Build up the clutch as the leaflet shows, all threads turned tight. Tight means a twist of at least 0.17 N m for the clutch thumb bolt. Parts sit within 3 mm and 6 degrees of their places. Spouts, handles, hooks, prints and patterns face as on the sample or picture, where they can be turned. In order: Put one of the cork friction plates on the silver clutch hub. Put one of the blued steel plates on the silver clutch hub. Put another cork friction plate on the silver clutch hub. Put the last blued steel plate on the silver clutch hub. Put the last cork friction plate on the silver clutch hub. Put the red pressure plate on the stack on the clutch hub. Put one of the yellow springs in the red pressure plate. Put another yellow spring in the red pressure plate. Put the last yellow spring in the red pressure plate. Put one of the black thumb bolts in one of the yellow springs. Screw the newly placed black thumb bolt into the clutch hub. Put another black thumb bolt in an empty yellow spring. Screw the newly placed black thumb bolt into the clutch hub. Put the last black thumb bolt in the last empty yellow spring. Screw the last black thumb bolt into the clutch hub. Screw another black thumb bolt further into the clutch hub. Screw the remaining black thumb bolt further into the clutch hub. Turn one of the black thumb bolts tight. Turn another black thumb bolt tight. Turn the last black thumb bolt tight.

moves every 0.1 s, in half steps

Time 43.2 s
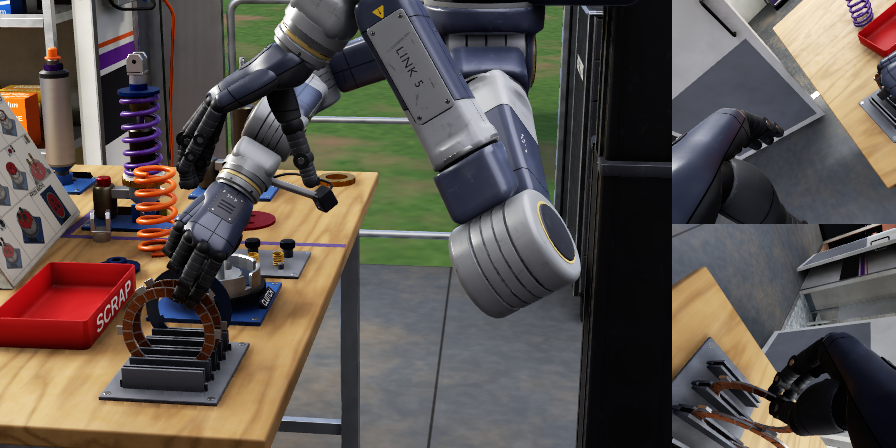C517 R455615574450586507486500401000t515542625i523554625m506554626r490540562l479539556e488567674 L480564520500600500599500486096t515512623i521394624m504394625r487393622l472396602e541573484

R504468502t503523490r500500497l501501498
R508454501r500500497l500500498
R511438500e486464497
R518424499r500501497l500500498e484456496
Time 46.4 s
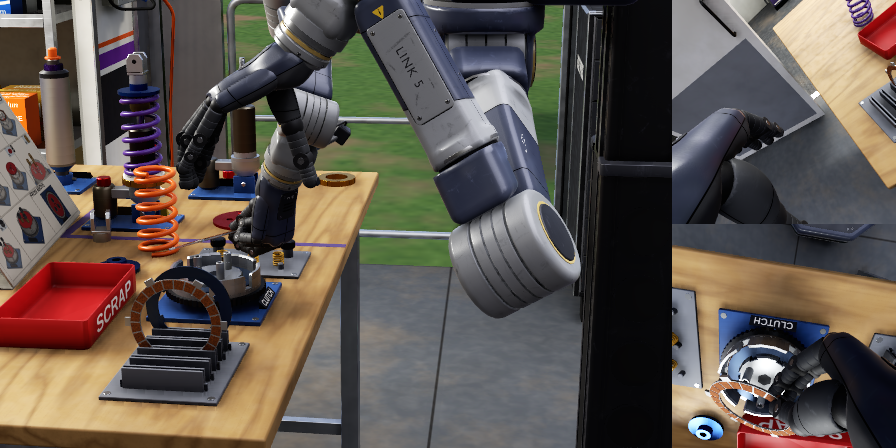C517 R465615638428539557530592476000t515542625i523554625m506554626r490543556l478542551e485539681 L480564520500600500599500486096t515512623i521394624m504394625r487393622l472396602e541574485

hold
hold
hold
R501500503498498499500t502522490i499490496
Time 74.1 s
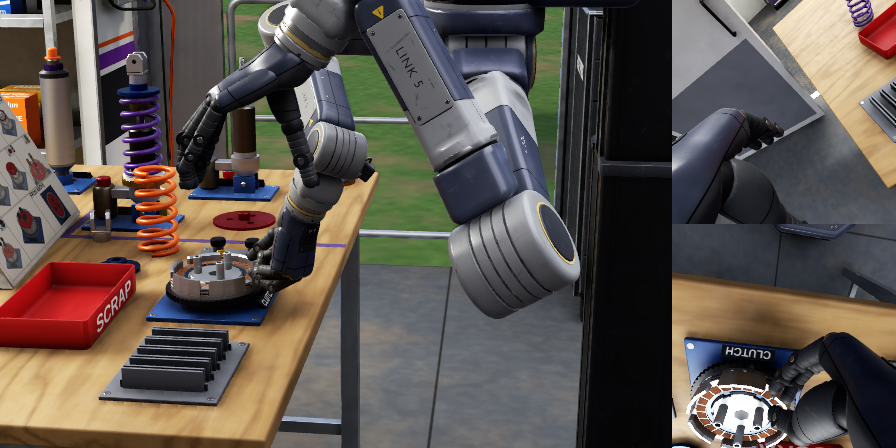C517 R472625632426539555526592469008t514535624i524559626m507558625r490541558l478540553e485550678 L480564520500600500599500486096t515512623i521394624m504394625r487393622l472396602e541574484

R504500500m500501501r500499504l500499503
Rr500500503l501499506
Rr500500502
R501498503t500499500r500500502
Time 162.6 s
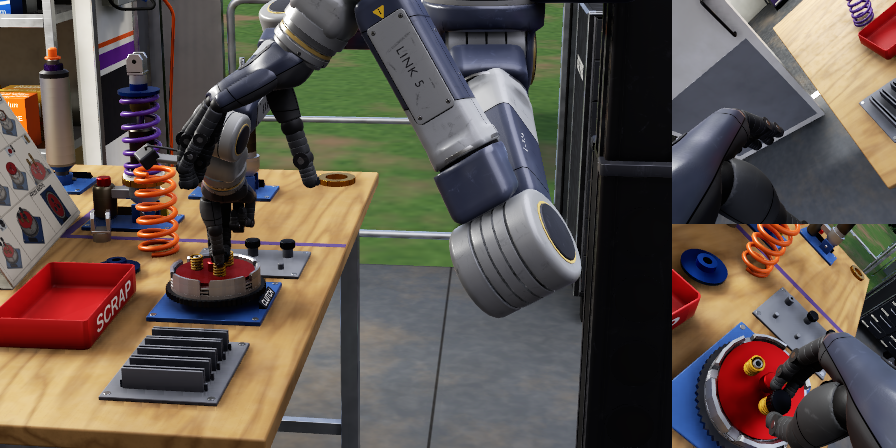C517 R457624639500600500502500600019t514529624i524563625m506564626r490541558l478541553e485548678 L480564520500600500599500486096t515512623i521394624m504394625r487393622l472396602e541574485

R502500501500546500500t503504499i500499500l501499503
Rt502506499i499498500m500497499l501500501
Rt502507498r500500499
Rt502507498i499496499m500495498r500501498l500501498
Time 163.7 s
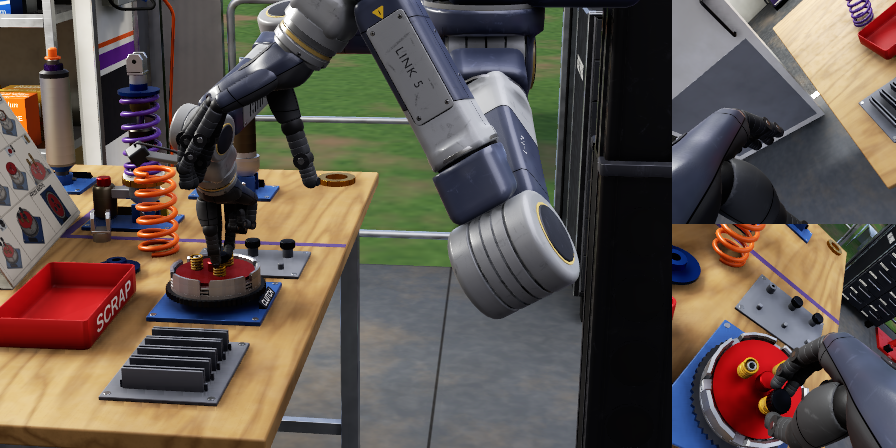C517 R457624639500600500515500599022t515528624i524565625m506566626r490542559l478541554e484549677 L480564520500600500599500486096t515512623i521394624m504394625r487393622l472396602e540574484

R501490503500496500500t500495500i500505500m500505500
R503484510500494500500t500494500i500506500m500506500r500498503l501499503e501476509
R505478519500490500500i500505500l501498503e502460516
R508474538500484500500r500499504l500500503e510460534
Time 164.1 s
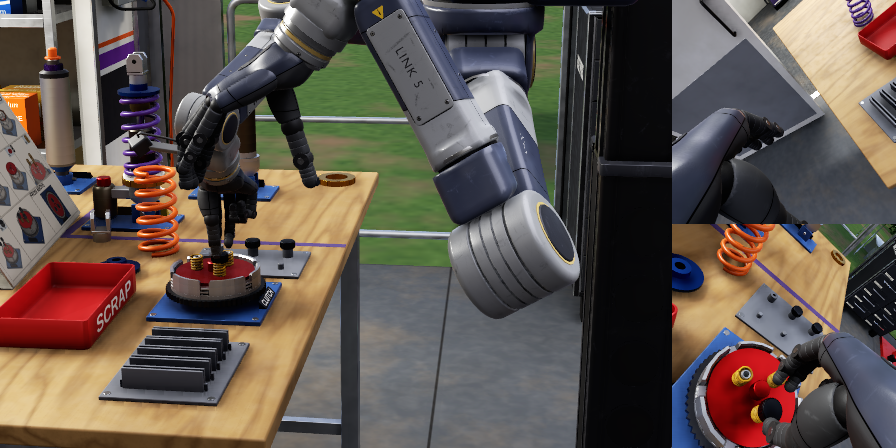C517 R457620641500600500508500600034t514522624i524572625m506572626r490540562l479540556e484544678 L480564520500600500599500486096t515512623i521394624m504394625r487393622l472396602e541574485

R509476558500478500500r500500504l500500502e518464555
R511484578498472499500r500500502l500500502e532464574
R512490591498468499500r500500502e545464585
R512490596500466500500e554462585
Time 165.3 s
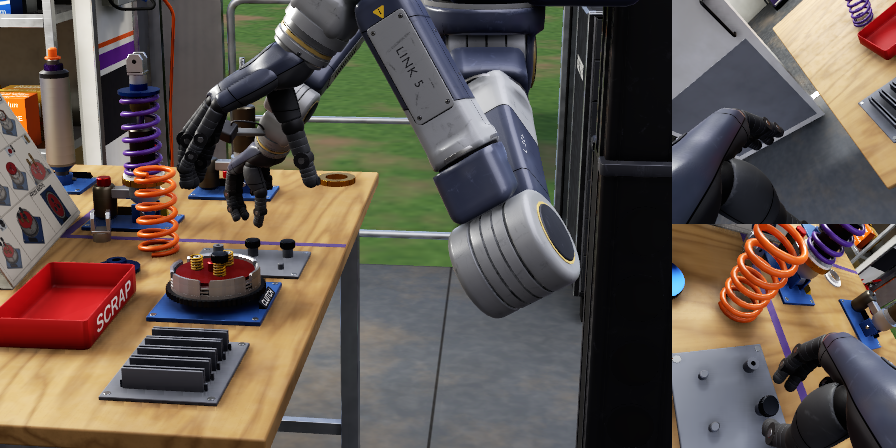C517 R463627696501600500437501578035t514522624i524572625m506572626r490540566l478539559e521529721 L480564520500600500599500486096t515512623i521394624m504394625r487393622l472396602e541574484

R507540531499474502500e544538525
R505538515499482502500e532546517
R502532505502488501500e514540508
R500524500
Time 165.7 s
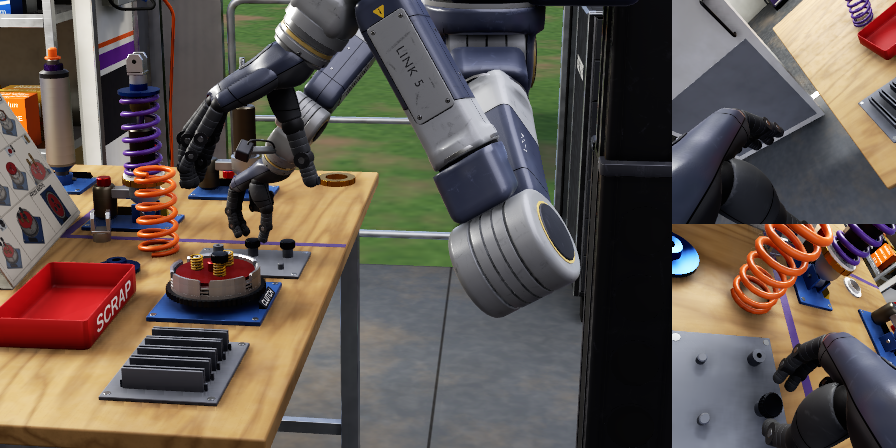C517 R464635699500600500427500569035t514522624i524572625m506572626r490540566l478539559e529537726 L480564521500600500599500486096t515512623i521394624m504394625r487393622l472396602e541574484

R501518498
R501512498
R503508499
hold
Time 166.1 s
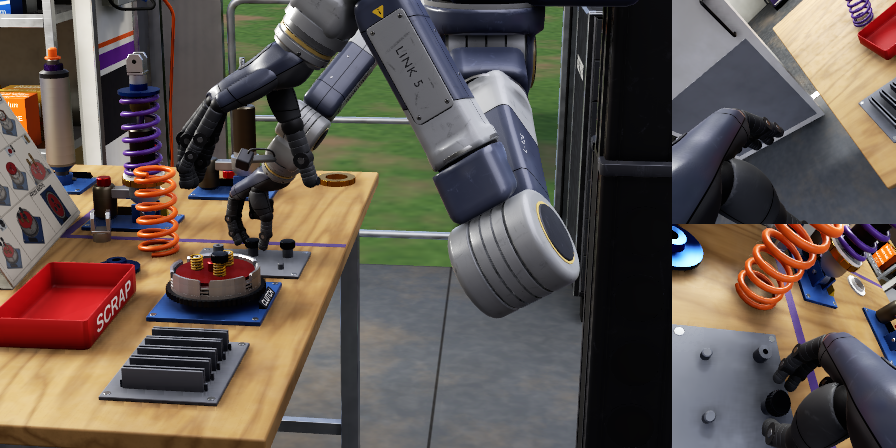C517 R464638699500600500428500569035t514522624i524572625m506572626r490540566l478539559e528540725 L480564520500600500599500486096t515512623i521394624m504394625r487393622l472396602e540574484

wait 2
Rt501505500i500495500m500494500
hold
Ri500495500m500494500
Rt500503500i500495500m500494499
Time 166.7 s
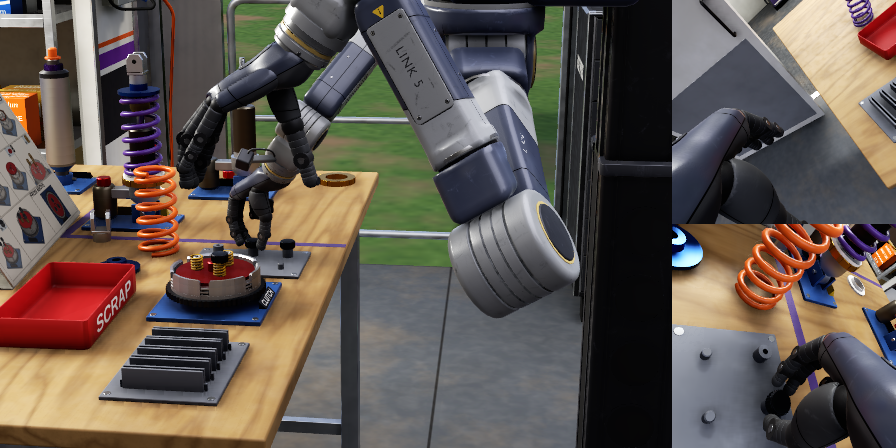C517 R464637699500600500428500569026t515526624i524568625m506567626r490540566l478539559e528540725 L480564520500600500599500486096t515512623i521394624m504394625r487393622l472396602e541574484

Rt500503500i500495500m500494499
Rt500503500i500495500m500495500
Rt500499500i500495500m499500500
R502500501i500495500m500501500
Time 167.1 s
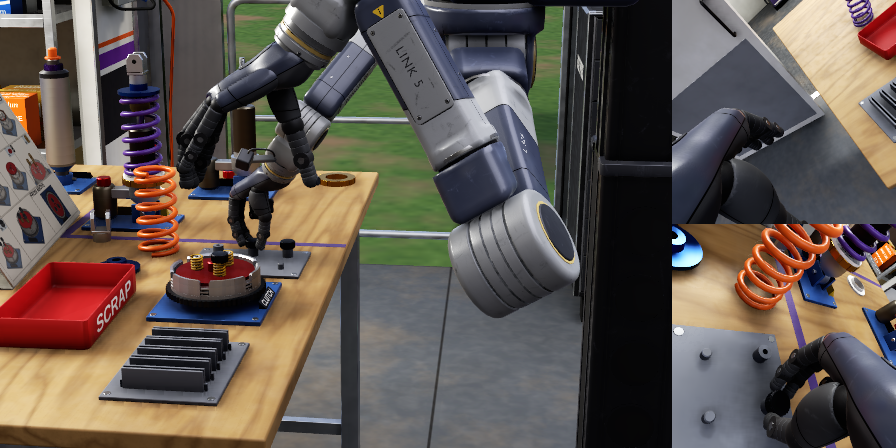C517 R464637699500600500428500569020t515527624i524562626m506563626r490540566l478539559e528540725 L480564520500600500599500486096t515512623i521394624m504394625r487393622l472396602e541574484

Rt500501500i500499500m500499500
Rt501508499i499499499m500496499r500500499
Rt501511498i499498499m500494499r500500497l501500497
Rt501509498m500496498
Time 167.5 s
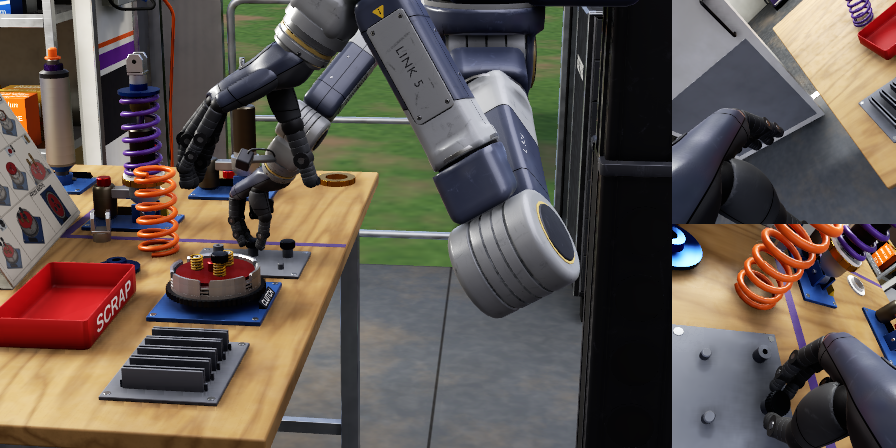C517 R464638699500600500428500569019t515528624i524562625m506562626r490540565l478539559e528540726 L480564520500600500599500486096t515512623i521394624m504394625r487393622l472396602e541574484

R502498501500498500500t500508498i499496499m500495498r500500497
R502494501500494500500t500509497i499495498r500500497l501501497e513502505
R502488501500486500500e526502511
R503484499499478502500r500500497e529496510
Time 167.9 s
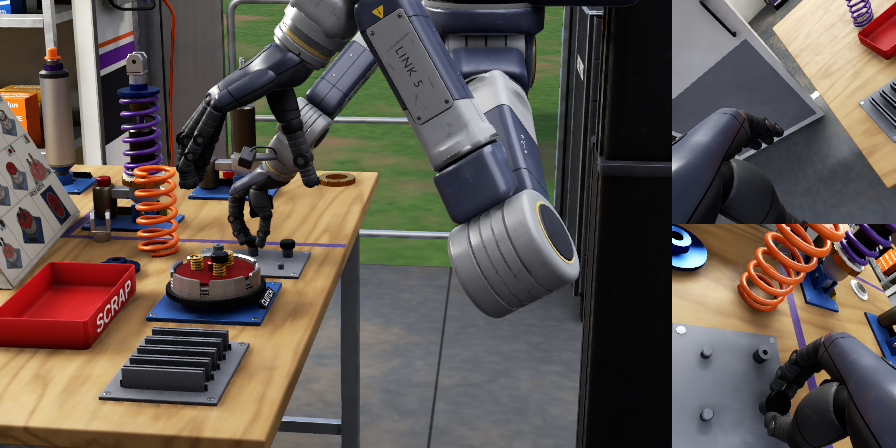C517 R464636699500600500424500565018t515528624i523561625m506562625r490540561l479540555e531540727 L480564520500600500599500486096t515512623i521394624m504394625r487393622l472396602e540574484

R502476496499472502500r500500497l500500498e525474508
R500468494500468500500e516460502
R499460487500464500500r500501497l500500498
R498454478498464499500
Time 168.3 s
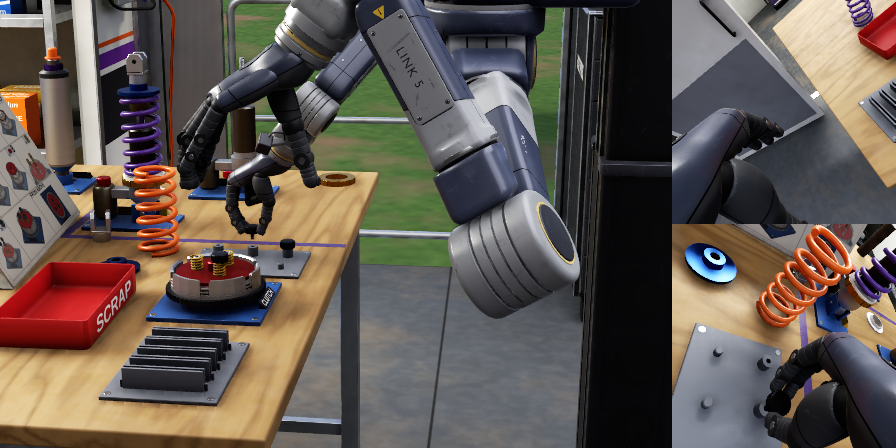C517 R464630697500600500411500545018t515528624i523561625m506562625r490540558l479540553e536533728 L480564521500600500599500486096t515512623i521394624m504394625r487393622l472396602e540574484

R496452468498464499500
R496454462500464500500t501509498r499501499l500501499e503456493
R497462455500464500500e507480499
R497474449500464500500e507500503
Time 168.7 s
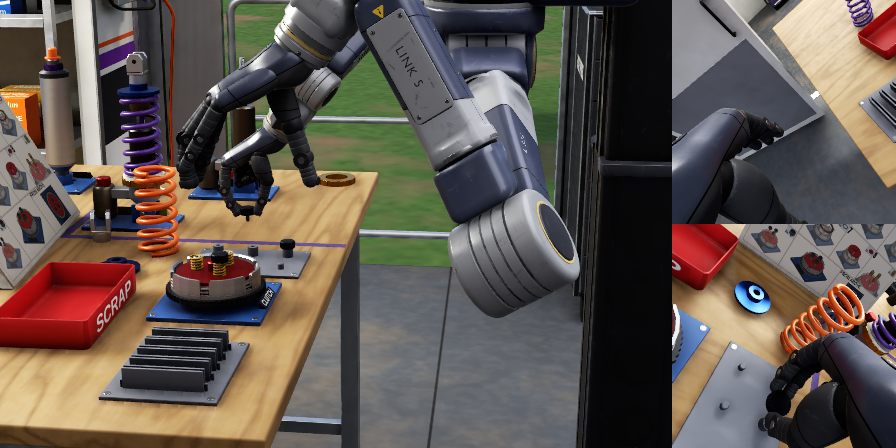C517 R462620689500600500402500519018t515528624i523561625m506562625r490542557l479541551e537523726 L480564520500600500599500486096t515512623i521394624m504394625r487393622l472396602e541574485

R496484442498462499500m500494498r500502499l500501499e499512502
R495488439499462502500
R495490438499464502500e475498492
R496492436500464500500e468500489
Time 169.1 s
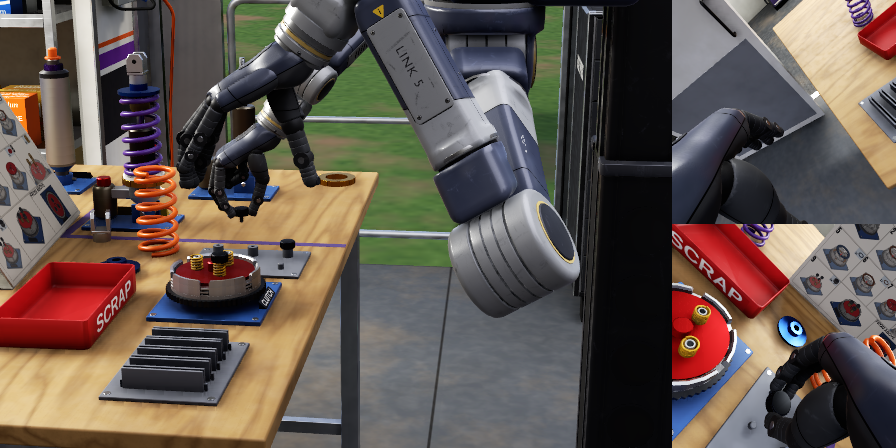C517 R461617676500600500400500490018t515528624i523561625m507561625r490543556l478542551e535524726 L480564521500600500599500486096t515512623i521394624m504394625r487393622l472396602e540574484

R496494436500464500500e471504492
R496496436500466500500e469508492
R495498439498470499500e464504487
R495502444498478499500e459506483
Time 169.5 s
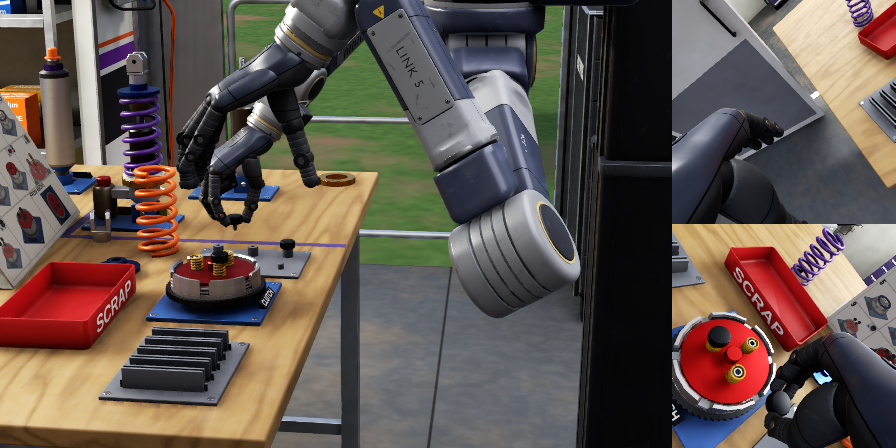C517 R460617662500600500406500465018t515528624i523561625m507561625r490543556l478542550e527525724 L480564520500600500599500486096t515512623i521394624m504394625r487393622l472396602e541574485

R495508450500486500500e462512487
R496512457499492502500e470528490
R498512469e479530493
R499508482
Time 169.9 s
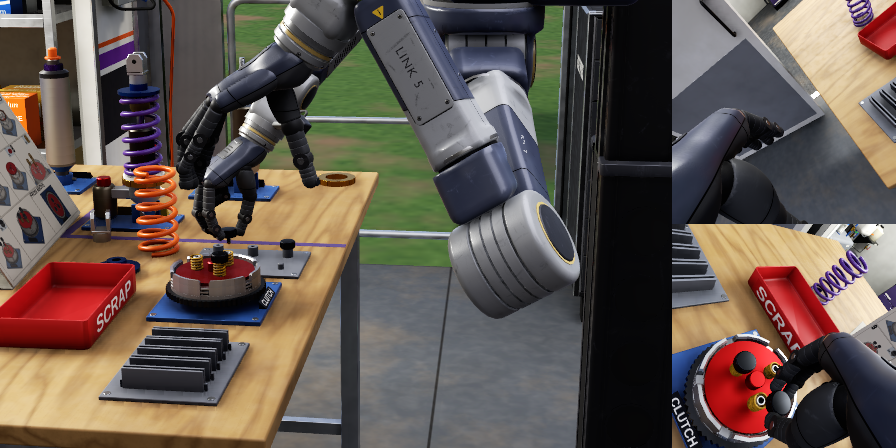C517 R458619652500600500409499458018t515528624i523561625m507561625r490543556l478542550e521530721 L480564520500600500599500486096t515512623i521394624m504394625r487393622l472396602e541574485

R499504491
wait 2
R502498501
hold
R503500499
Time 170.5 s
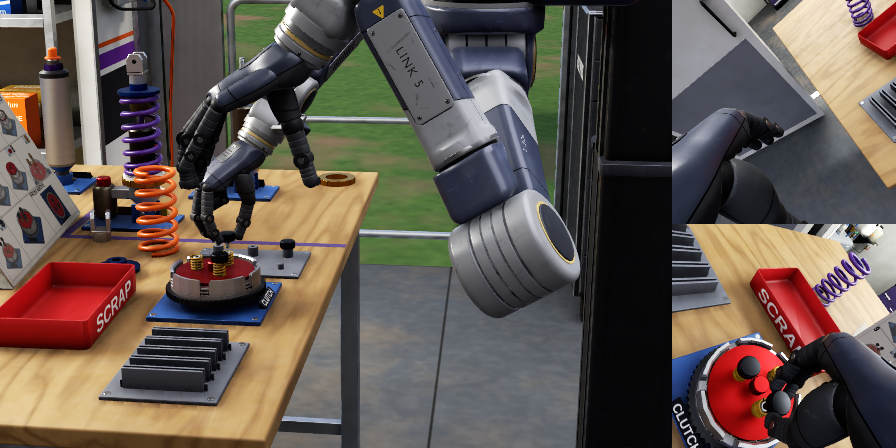C517 R458620651499600499409499459018t515528624i523561625m507561625r490543556l478542550e520531721 L480564520500600500599500486096t515512623i521394624m504394625r487393622l472396602e541574485

R503502499
R503504499t502510498i500497499
R503508499
R503510497
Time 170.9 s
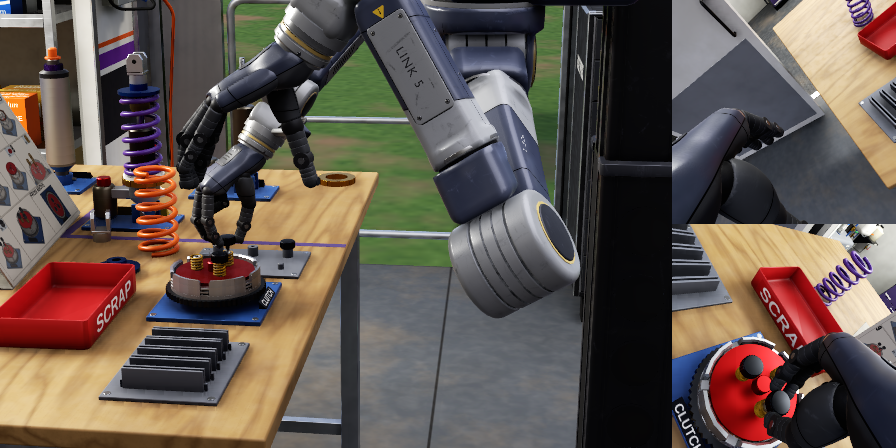C517 R458621650499600499409499459018t516528624i524561625m507562625r490543556l478542550e520533721 L480564520500600500599500486096t515512623i521394624m504394625r487393622l472396602e541574485

R503510499
R502508501
R503506499
R503504499
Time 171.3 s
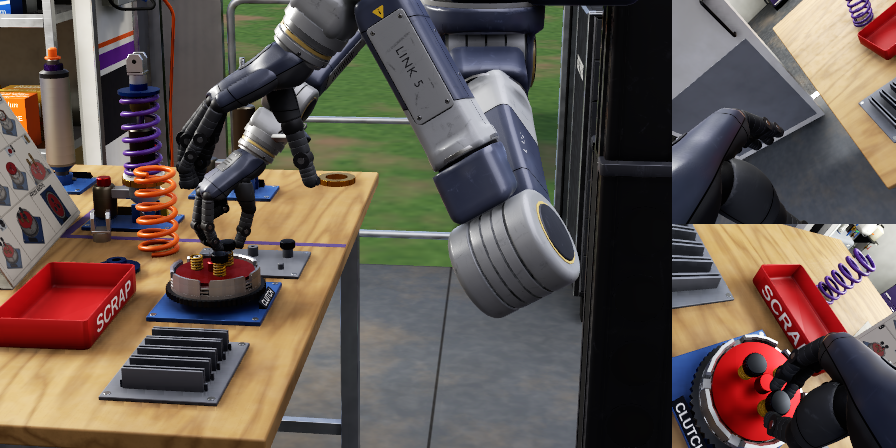C517 R458623650499600500409499459018t516528624i524561625m507562626r490543556l478542550e520535721 L480564520500600500599500486096t515512623i521394624m504394625r487393622l472396602e541574485

hold
hold
R504500502501508498500t501513497i499494499m499492497
R503500503501520498500t502516495i499493498m499491495
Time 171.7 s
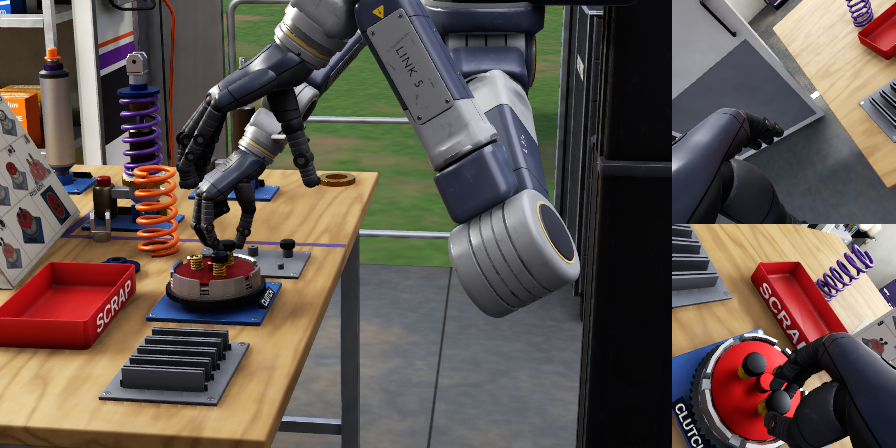C517 R458623651500600500407500463017t515529624i524561625m506562625r490543556l478542550e520536721 L480564520500600500599500486096t515512623i521394624m504394625r487393622l472396602e541574485

R504500502501548498500e500560500
R504500502502578501500t502514496m500491496e484586487
R502498501501598503500m500492497e457588463
R502498501501608503500
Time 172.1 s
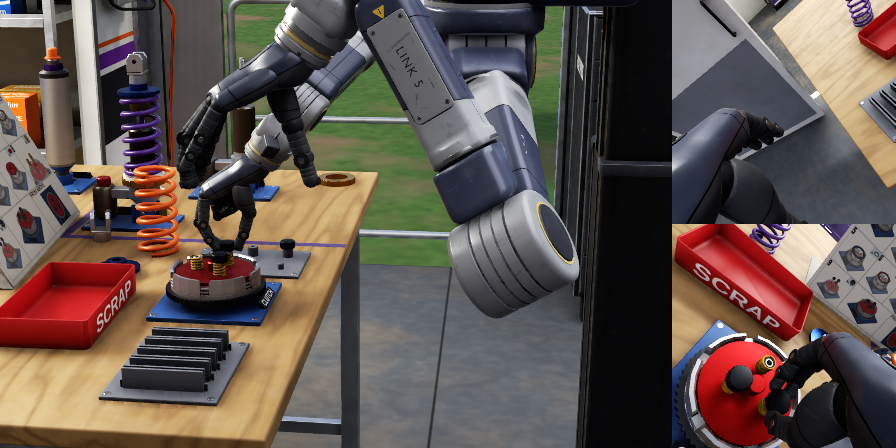C517 R458623651500600499402500522017t515530624i525561625m506562625r490543556l478542550e516552718 L480564520500600500599500486096t515512623i521394624m504394625r487393622l472396602e540574484

R501498498502610501500e428574423
R501498498500610500500e431560415
R503498499500612500500e439550412
R503498499503612499500i498494498e438514418
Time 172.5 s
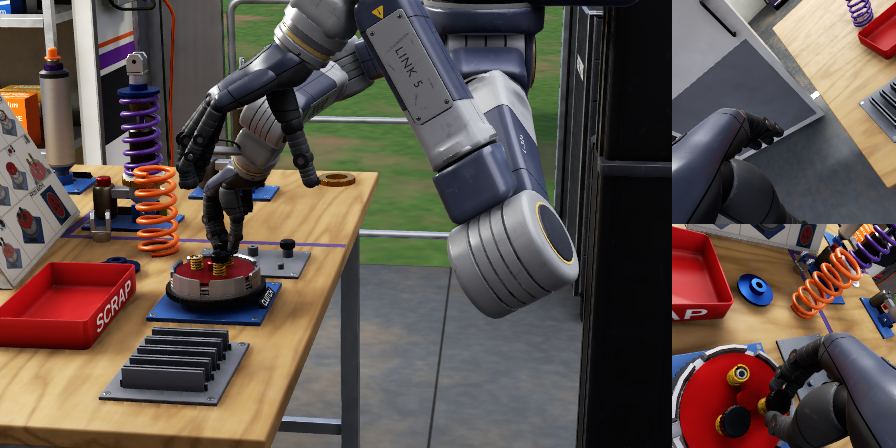C517 R458623651500600499452501588017t515530624i525561625m506562625r490543556l478542550e502566701 L480564520500600500599500486096t515512623i521394624m504394625r487393622l472396602e540574485

R503498499503610499500t503513496e435472426
R501498498502606501500t502509498i499495499m499494498e446458441
R500498500500586500500t500503499i500498499m500498499e465470458
R500496500500558500500t500499500i501500500m500501500e480480475
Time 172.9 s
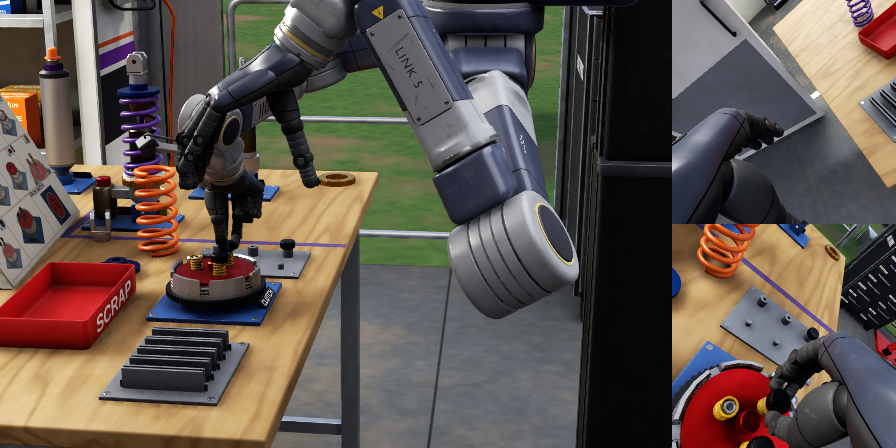C517 R458623651500600500520500598018t515529624i525562625m506563626r490543556l478542550e492560689 L480564520500600500599500486096t515512623i521394624m504394625r487393622l472396602e541574485

R500498500499510502500t500498500i500502500m501502500
R502498501499464502500t500497500i500503500m500503500e501478513
R502498501500426500500t500495500i500504500m500503500
R502500501500400500500t500497500m500503499e513454542
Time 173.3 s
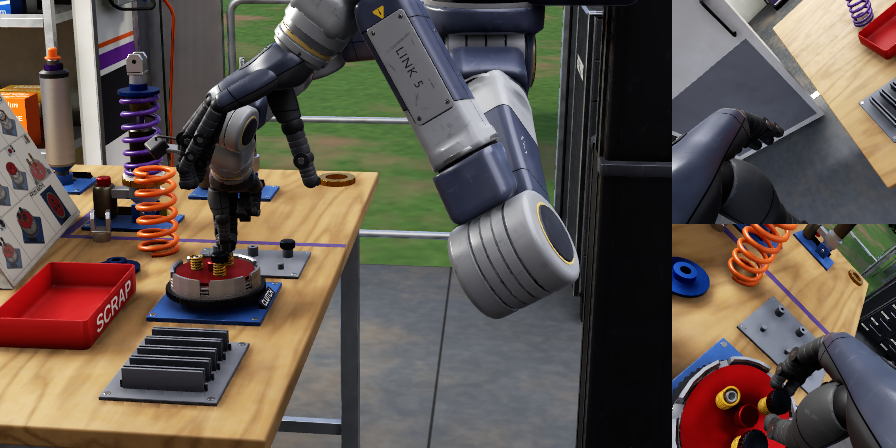C517 R458623650500600500485500599026t515525624i525566625m506567626r490543556l478542550e491555691 L480564520500600500599500486096t515512623i521394624m504394625r487393622l472396602e541574485

R501500503498392499500i500503500
R503498503501392498500m500502500r500498502l500499502e533448561
R503498503500392500500i499502500r500499504l500499503e544444566
R504500502500390500500r500498507l501498506e555440570
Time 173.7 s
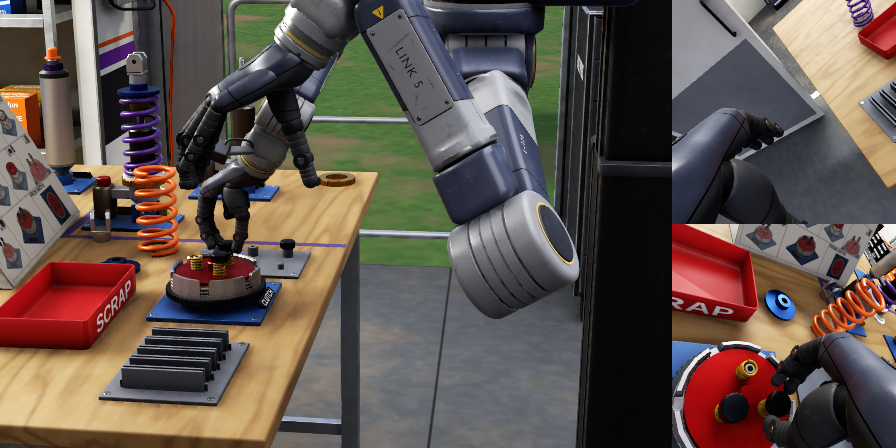C517 R458623651500600500417500555029t515525624i524568625m506569625r490542559l478541553e498544704 L480564520500600500599500486096t515512623i521394624m504394625r487393622l472396602e540574485

R504500502498390499500l500499504e566440566
R503498503498396499500t500503501i499496500m500495500r500498506l501499506e566438555
R503498503500416500500t500504501i500495500r500499504
R501498503499442502500i500495500m500495500e527460513
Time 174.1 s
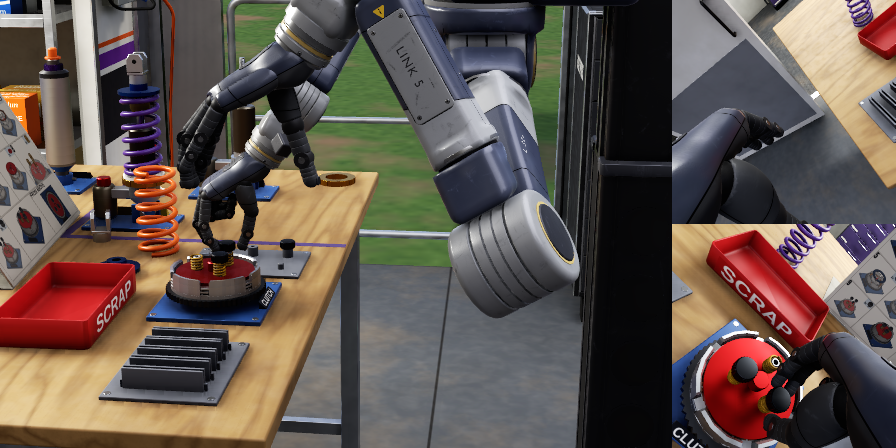C517 R459623651500600501401500488023t515527625i524566626m506565626r490540565l479539559e511531715 L480564520500600500599500486096t515512623i521394624m504394625r487393622l472396602e540574485

R497498501497490501500t500503499i500499499m500499499
R500498500498538499500t501509497i499496498m500496498r500500498l500500499
R501500498498576499500t501510497i499496499m500496498r500500497l500500497e462558476
R501498498499600502500t502513496i499494499m499494498l501500497e440566456
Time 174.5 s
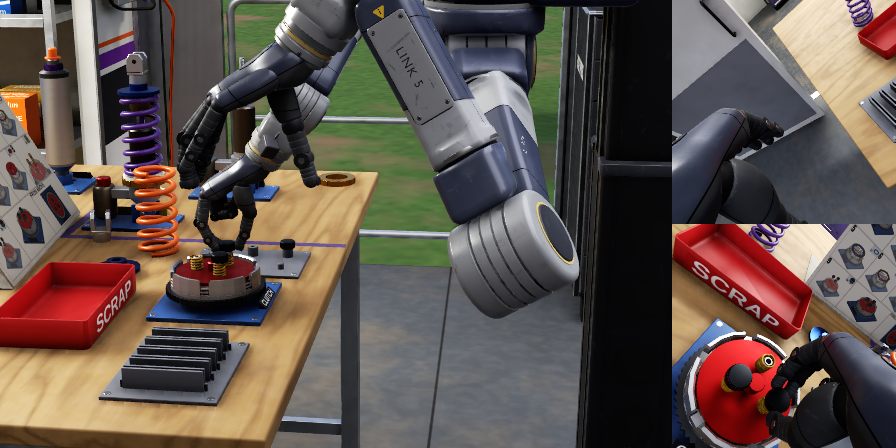C517 R459623651501600499403501522018t514530624i524564625m506563624r490540564l479539558e508535714 L480564521500600500599500486096t515512623i521394624m504394625r487393622l472396602e540574484

R499498497501610503500t504520493i499490497m499491496r500500497e430562434
R499498497502612501500t504522492i498489496r500500497l501501498
R498498499502612501500i498489497m500491497l500500498e448560431
R498498499502612501500t505521493i498490497m500492497r500500497l500500498
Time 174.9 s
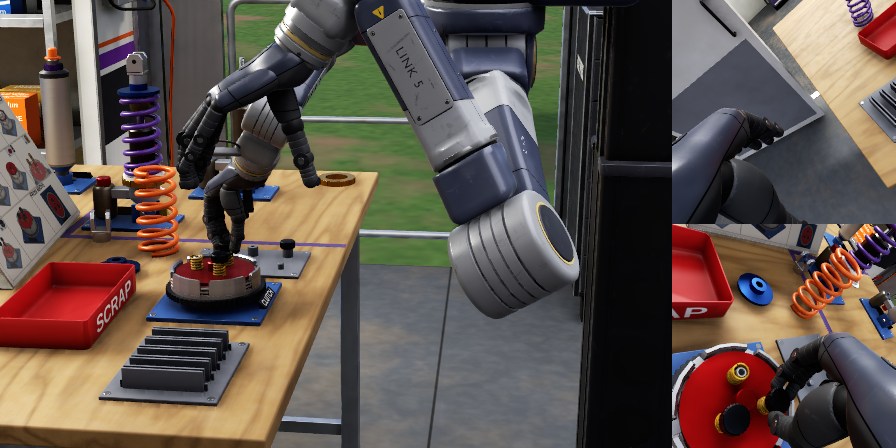C517 R459623651500600500451500587016t513531623i523563625m506561624r490540561l479540555e496549700 L480564520500600500599500486096t515512623i521394624m504394625r487393622l472396602e540574485

R498498499502612501500t505519494i499491498m500493498l500500498e466538436
R500498500500608500500t504514496i499494498m500495498e464492440
R497498501501588503500t501505499i500498499m500498499r500500501l500500501e471476454
R497498501502560501500t500499500i500501500m500501500
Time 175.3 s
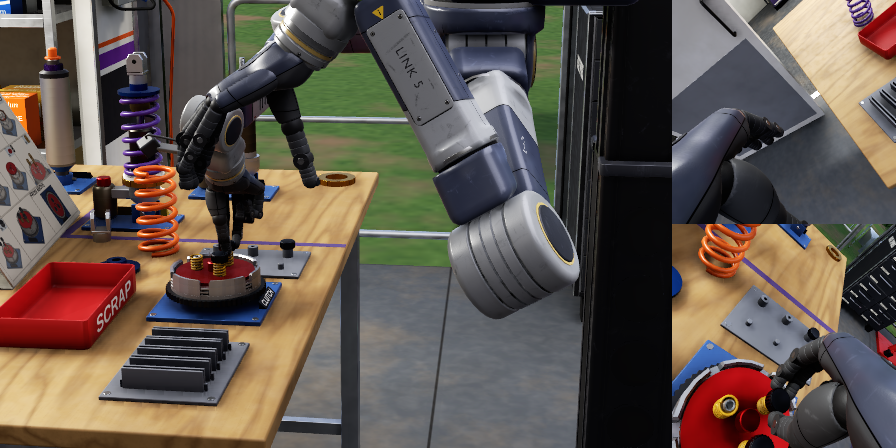C517 R459623650500600500519500598018t511530624i524564625m506562625r490540560l479540554e489551688 L480564520500600500599500486096t515512623i521394624m504394625r487393622l472396602e540574485

R499498502500512500500t500498500i500502500m500502500
R499498502500466500500t501497500i500503500m500502500e500482506
R501498503499426502500t501497500m500502500
R502498501498402499500e515460537
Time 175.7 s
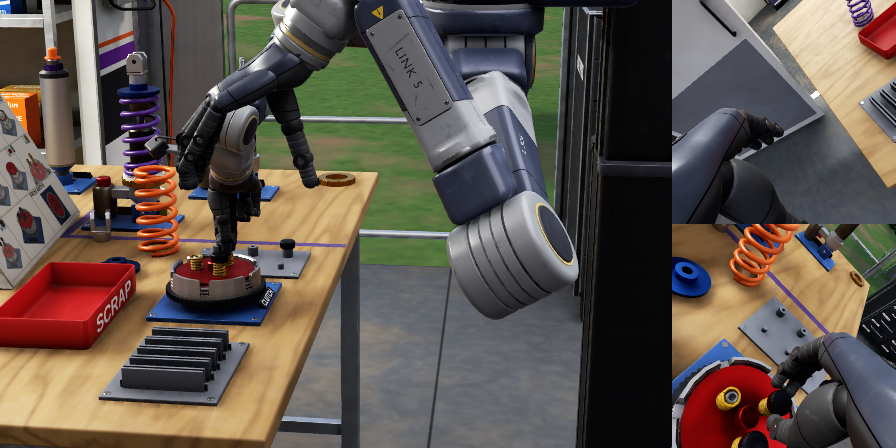C517 R458623650500600500484500599024t512527624i524566625m506565625r490540561l479540555e489548689 L480564520500600500599500486096t515512623i521394624m504394625r487393622l472396602e540574484

R504498502500394500500m500502500e522450546
R504498502500392500500t501499500i500501500r500500502l500500501
R504500502500392500500m500502500l500500502e542448561
R503500503500392500500t502499500i500501500r500501503e552442563
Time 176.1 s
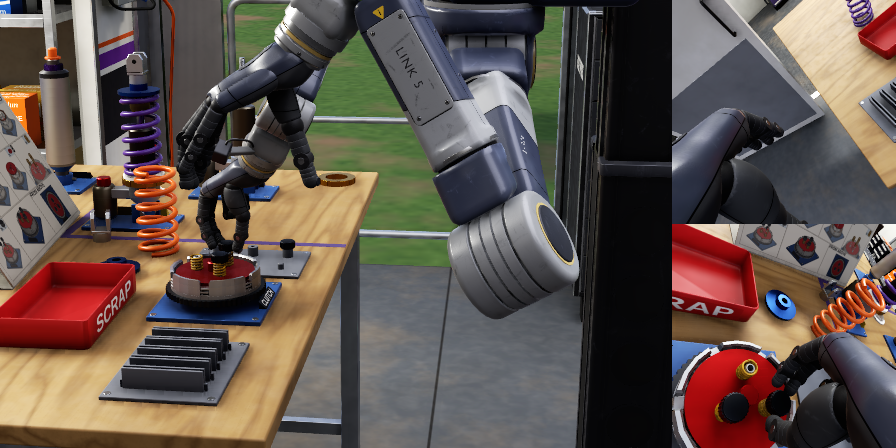C517 R458623650500600500417500555026t513526624i524567625m506567625r490540562l478540556e496537701 L480564520500600500599500486096t515512623i521394624m504394625r487393622l472396602e540574485

R503500503498392499500i500501500m500502500r500500503l500500502e561438562
R501498503498394499500t502503501i500497501m501497501r500500503l501499503
R501498503500414500500
R501500503500444500500i500496500m500495500e528466516
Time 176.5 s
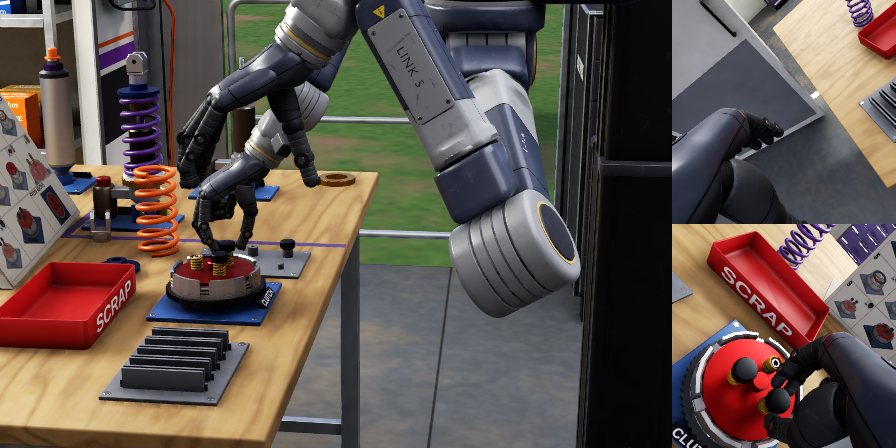C517 R459623651500600501401500488022t515528625i524566626m507565626r490540566l479539559e508525712 L480564521500600500599500486096t515512623i521394624m504394625r487393622l472396602e541574485

R499498502497492501500t501503499i500497499m500498499
R500498500497538501500t501510497i499494498m500495498r500501498l500501498e487526495
R501500498500576500500m500496498r500500497l500500497e460546477
R501498498500598500500t501512497i499494498m500495498e441554454
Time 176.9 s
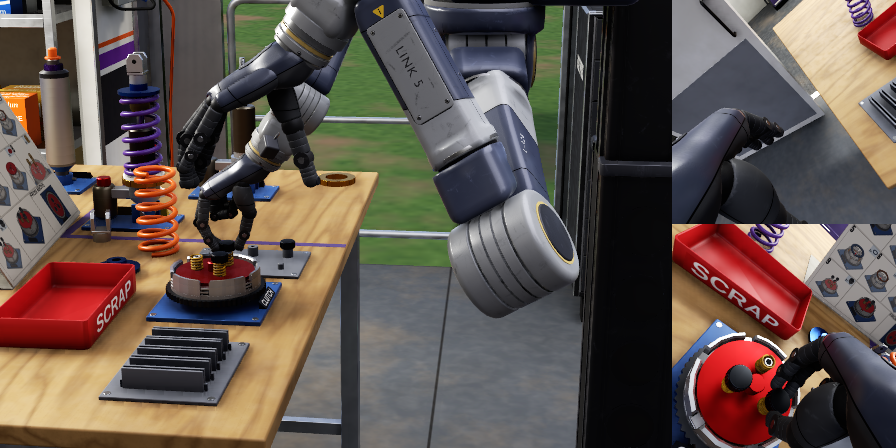C517 R459623651500600500403500523018t514530624i524564625m507563625r491540564l479539557e505528710 L480564520500600500599500486096t515512623i521394624m504394625r487393622l472396602e540574485

R500498500499608502500t503516496i499492498m499493498r500500497l501500497
R498498499502612501500t503518495i499491498m499492497r500500497e440560434
R498498499502612501500l501501498
R500498500502612501500t504515495i499494498m500495497r500500497l500500498e459554436
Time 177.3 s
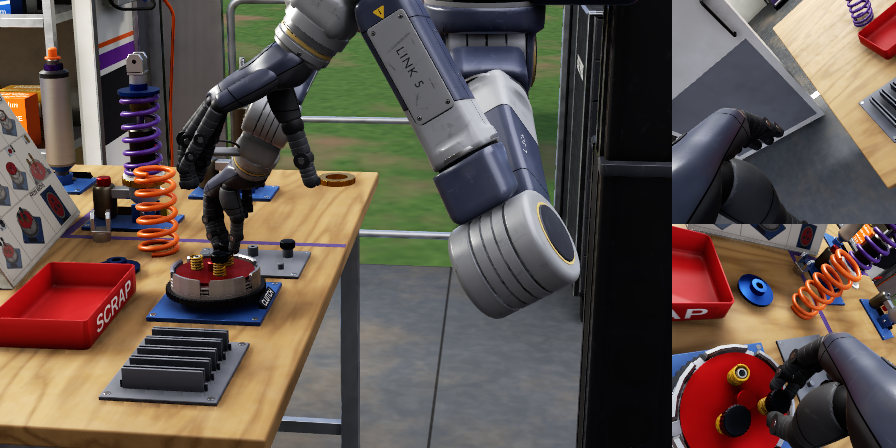C517 R459623651500600500451500587017t513530624i524562625m506562625r491540561l480540555e494542697 L480564520500600500599500486096t515512623i521394624m504394625r487393622l472396602e541574485

R500498500500612500500t504512496i499496498m500496498l500500498
R500498500500606500500t503508498i499497499m500498499e479542452
R500498500502588501500t501502500i500499500m500498500r500500501l500500501e485522463
R500498500502560501500t499499500i500500501m499500500
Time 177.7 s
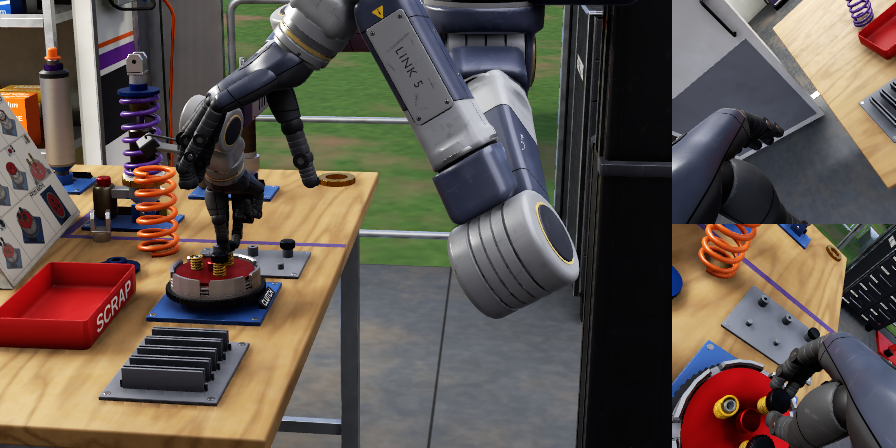C517 R458623650500600500519500598019t514530624i524564625m506564625r491540559l479539554e489550688 L480564520500600500599500486096t515512623i521394624m504394625r487393622l472396602e541574485

R499498502500512500500t500498500i500501500m500501500e496496494
R501498503498464499500t500497500i500503500m500502500
R502498501500426500500t500496500i500504499m500503499
R502498501500402500500t500497500i500503500e514460534
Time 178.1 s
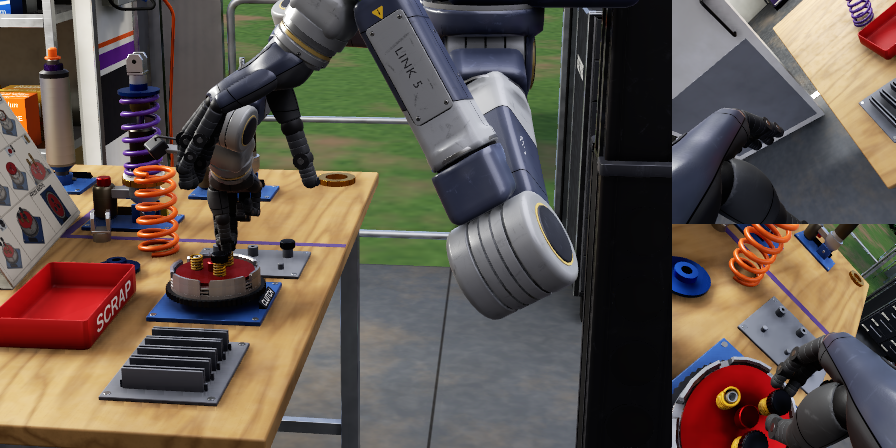C517 R458623650500600500485500599025t513526624i524567625m505566625r491540560l479539554e489547689 L480564520500600500599500486096t515512623i521394624m504394625r487393622l472396602e540574484

R504500502500392500500i500502500m500502500r500500501l501500501e522448546
R503500503500392500500t501499500r500500502l500500502e532446554
R503500503498392499500m501501501l500500503e543448559
R504498502498392499500t502500500i499501500m501501500r499500502l500500503e554446563
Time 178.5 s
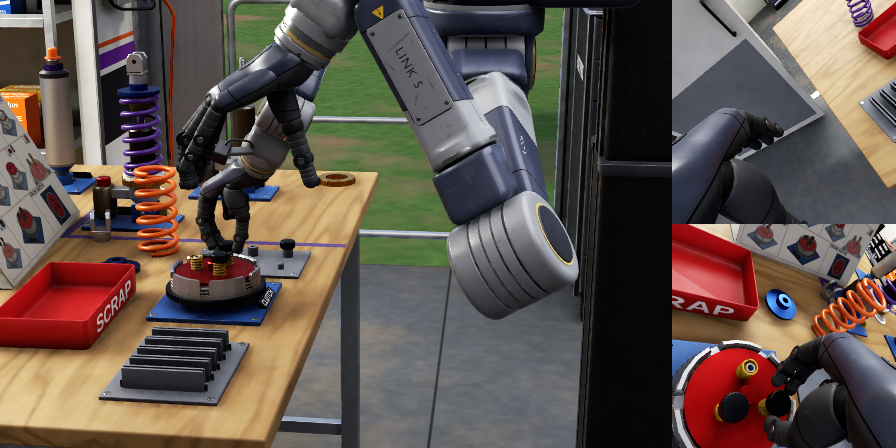C517 R458623651500600500417500555028t514525624i524568625m506568625r491540562l479539557e496536701 L480564520500600500599500486096t515512623i521394624m504394625r487393622l472396602e540574484

R504498502500392500500r499500502e559440561
R503500503500396500500t501504500i500496500m500496500r499500504l500500502
R501498503498414499500i500495500l500500502e550454536
R501498503498438499500i500495500m500496500e528460511
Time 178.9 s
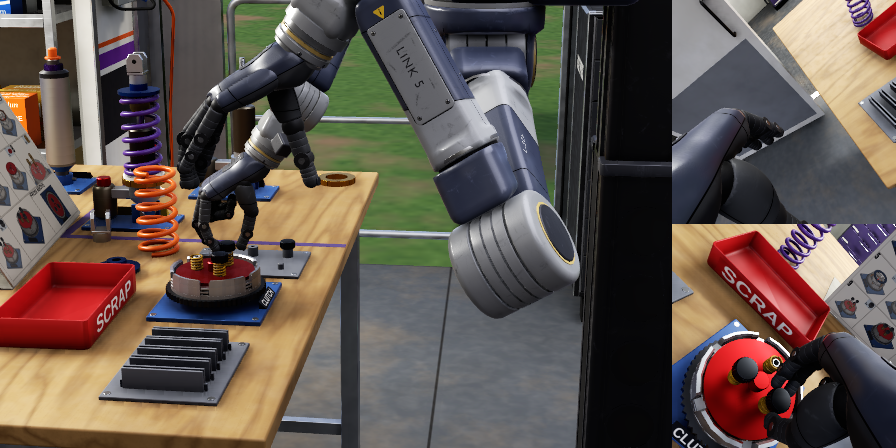C517 R459623651500600501401501487022t515528624i524565626m506565625r490540566l479539559e508524711 L480564521500600500599500486096t515512623i521394624m504394625r487393622l472396602e541574485

R499498502499468502500t500499500i500499500m501500500
Rt500506499i499496499m500497499r500500499l500500499
Rt501516495i499491497m499493497r500500497l501500497
Rt503526491i498487496m499488495
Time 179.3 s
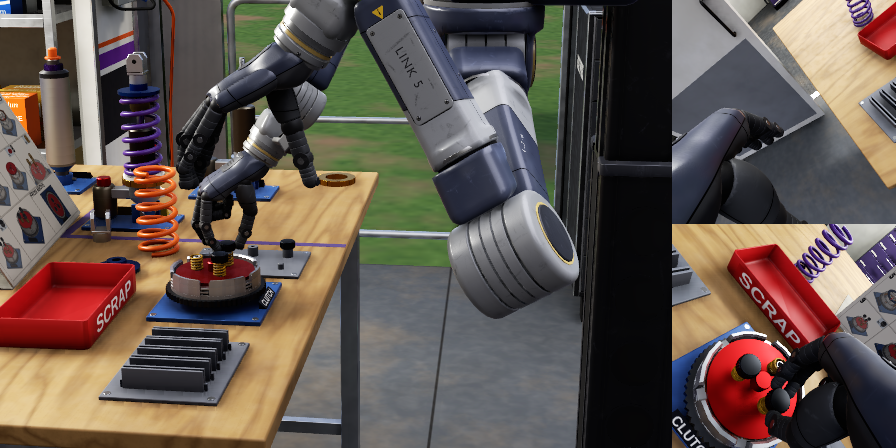C517 R459623651500600501402500478018t515530624i524564625m506563624r490540564l479539558e509522712 L480564520500600500599500486096t515512623i521394624m504394625r487393622l472396602e540574485

R500498500498504499500t503523492r500500497
R500498500498524499500i498487496r500500497l501500497
R500498500500548500500t502518494i498489496m500492497e479530489
R500498500502576501500t502513496i499492498m500495499r500500497e459542474
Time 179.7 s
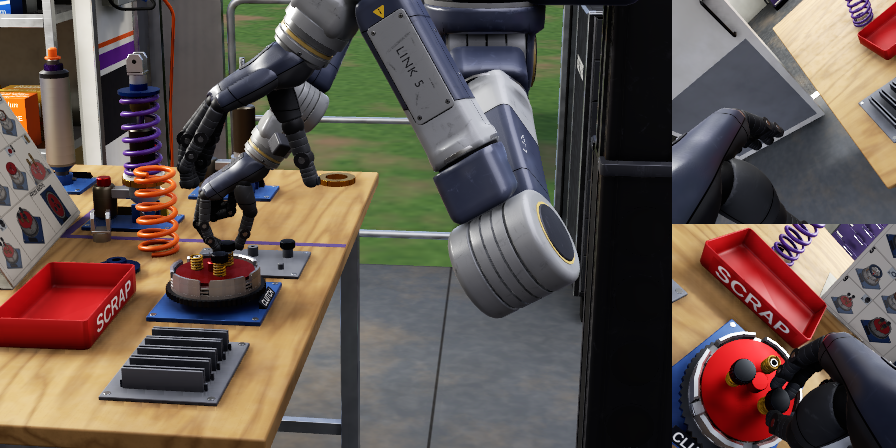C517 R459623651500600500400500504017t514530624i524563625m506562624r490540561l479539555e508525711 L480564520500600500599500486096t515512623i521394624m504394625r487393622l472396602e540574485

R500498500502598501500i499493498m500496499r500501497l500500498e444558457
R500498500499608502500l500500498e439560443
R500498500499610502500t502512496i499494498r500501497l500501498
R498498499502610501500t503510498i499495499m500497499r500501498l500501498e449558434
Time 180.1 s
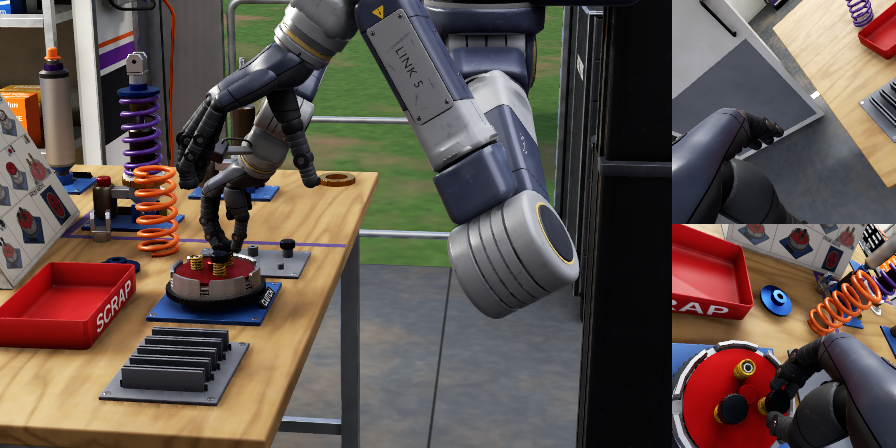C517 R459623651500600499434501575017t513530624i524562625m506562625r490540558l479540553e496538701 L480564520500600500599500486096t515512623i521394624m504394625r487393622l472396602e540574485

R500498500502612501500t503509498i499496499e459554436
R500498500502612501500t504509498i499497499m500498499r500501499l500501499e471552445
R500500500500606500500t503506499i499498499m500498499e479544452
R500500500500586500500t501502500i500499500m500499500e486524466
